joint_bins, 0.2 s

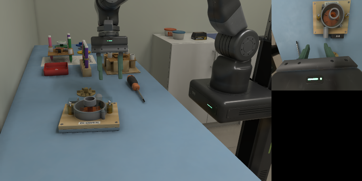R joints -7 35 84 19 59 92, 553 63 912, 1 28 -96, 100 -8 -1, 50. Torso joints 409. Base. Camera 682 799 1172, -26 -89 -38, -96 27 3

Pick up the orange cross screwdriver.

152 124 140 151 133 88 117 128 128 128 128
